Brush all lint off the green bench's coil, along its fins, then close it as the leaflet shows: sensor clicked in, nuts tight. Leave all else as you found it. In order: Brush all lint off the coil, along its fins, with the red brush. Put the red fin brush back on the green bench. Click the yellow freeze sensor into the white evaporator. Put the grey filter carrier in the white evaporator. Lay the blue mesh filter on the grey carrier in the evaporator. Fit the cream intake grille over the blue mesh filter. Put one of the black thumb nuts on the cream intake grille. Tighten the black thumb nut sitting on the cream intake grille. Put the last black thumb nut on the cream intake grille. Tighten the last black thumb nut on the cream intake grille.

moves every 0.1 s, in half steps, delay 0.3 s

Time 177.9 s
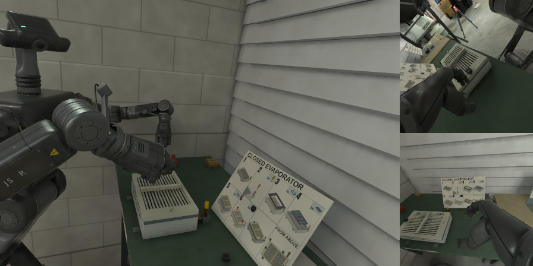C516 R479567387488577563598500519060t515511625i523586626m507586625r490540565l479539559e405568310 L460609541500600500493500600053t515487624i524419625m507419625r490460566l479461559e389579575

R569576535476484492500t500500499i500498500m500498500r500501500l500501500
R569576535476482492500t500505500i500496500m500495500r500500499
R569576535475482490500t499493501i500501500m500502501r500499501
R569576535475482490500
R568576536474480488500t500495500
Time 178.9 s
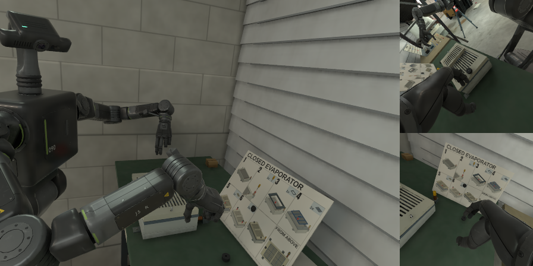C516 R515608405486596524587500549057t515511625i524583626m507583626r490540566l478540560e438583338 L460609541500600500493500600053t515487624i524419625m507419625r490460566l479461559e389579575

R564574534482484484500
R559570530483486486500
R548556522487488488500
R536540516490492490500
R518520506495496494500
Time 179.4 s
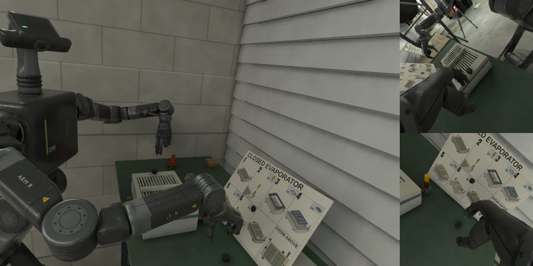C516 R532628413496600505579501562057t515511624i524583626m507583626r490540566l478540560e448585357 L460609541500600500493500600053t515487624i524419625m507419625r490460566l479461559e389579575

hold
hold
hold
hold
hold
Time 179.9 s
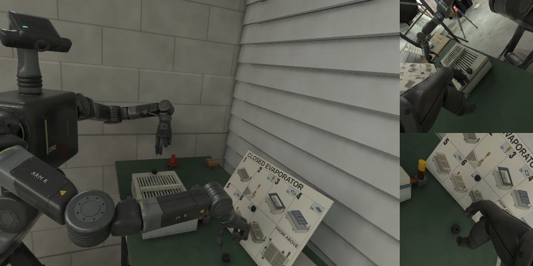C516 R537634415500600499576501565057t515511624i524583626m507583626r490540566l478540560e450585364 L460609541500600500493500600053t515487624i524419625m507419625r490460566l479461559e389578575

R500496497
R501496496
hold
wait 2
R498514499t500506500i500495500m500495500
R498530499
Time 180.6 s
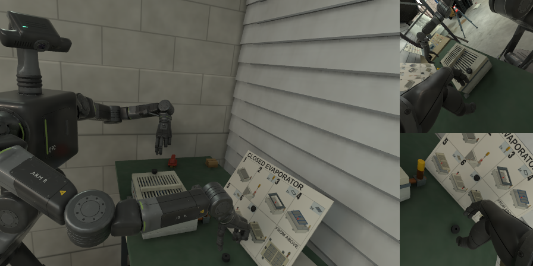C516 R537634415500600500576500565057t515511624i524583626m507583626r490540566l478540560e450585364 L460609541500600500493500600053t515487624i524419625m507419625r490460566l479461559e389579575

R497544498i500495500m500495500
R497548498501500498500t500504500i500495500m500494500
R497546498t500504500i500495500m500494500
R498534499t500504500i500494500m500494500
R498518499t500504500i500494500m500494500
Rt500504500i500494500m500494500
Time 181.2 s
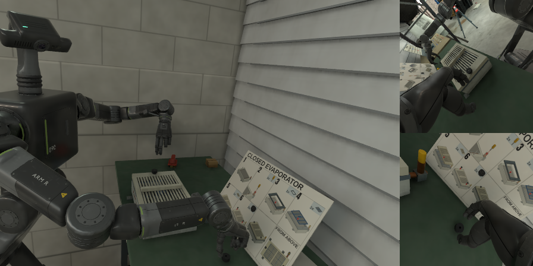C516 R537643415500600500576500565043t515517625i524576626m507576626r490540566l478540560e449589367 L460609541500600500493500600053t515487624i524419625m507419625r490460566l479461559e389579575

Rt500504500i500494500m500494500
Rt500505500i500494500m500494500
Rt500505500i500494500m500494500
Rt500505500i500494500m500494500
Rt499500500m500499500
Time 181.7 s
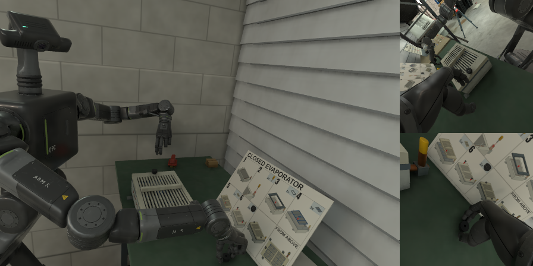C516 R537647415500600500576500565028t515523625i524567626m507566626r490540566l478540560e449590368 L460609541500600500493500600053t515487624i524419625m507419625r490460566l479461559e389579575

Rt500507498i499497499m500497498r500501499
Rt501513497i499496498m499495497r500500497l501500498
R497484498500498500500t502518496i499494498m499493497
R496462499500496500500t502516496i499493498r500500497l501500497
R483438507500488500500i499492498m500492497r500500497
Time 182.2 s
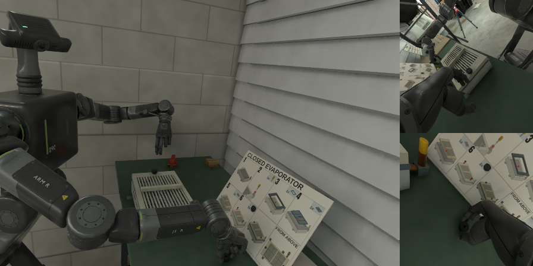C516 R537647415500600500576500565023t515525625i524562626m507563626r490540566l478540560e449590368 L460609541500600500493500600053t515487624i524419625m507419625r490460566l479461559e389579575

R460422521500480500500t501515496r500500497l500500498e498478462
R441418531500472500500r500500497l500500498
R428420539500468500500
R420426543502466501500r500501497l500501498
R416430545502464501500
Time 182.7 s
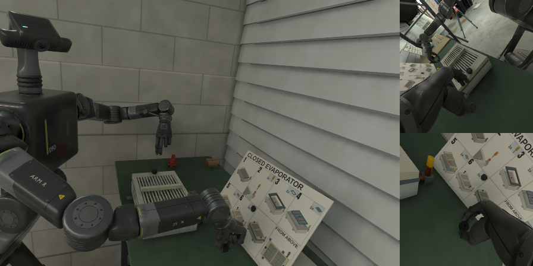C516 R532634418501600500569500572021t516527624i524562626m506563625r490540561l479540556e449586360 L460609541500600500493500600053t515487624i524419625m507419625r490460566l479461559e389579575

R414434547502464501500r500501498l500501498
R413436548499464502500
R412438550499464502500i498492497r500501498l500501498
R411442549502466501500e507482500
R411458549502468501500
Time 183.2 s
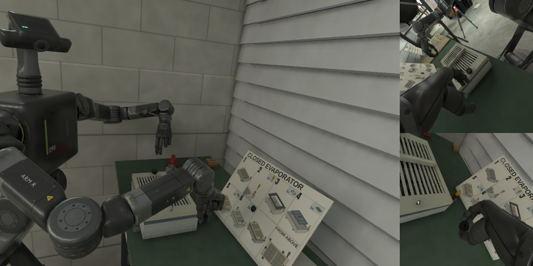C516 R512617429501600500545499590021t516527625i524562626m506563625r490541558l478541553e447583355 L460609541500600500493500600053t515487624i524419625m507419625r490460566l479461559e389579575

R416482545502470501500r499502499
R437512533499476502500
R468530517
R491532506502496501500
R498522499502498501500
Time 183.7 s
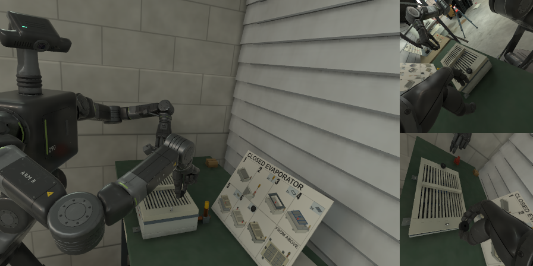C516 R491607442501600500518500598021t516527625i523562625m506562625r490542556l478542551e448583356 L460609541500600500493500600053t515487624i524419625m507419625r490460566l479461559e389579575

R500510497
hold
hold
hold
hold
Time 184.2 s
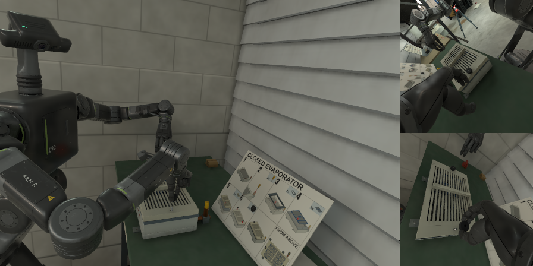C516 R488613443500600500514500599021t516527625i523562625m506562625r490543556l478542551e447585356 L460609541500600500493500600053t515487624i524419625m507419625r490460566l479461559e389579575

hold
R498500496
R497504498
R495508496
R495508496t499515496
R497508498
R497508498
R498510499
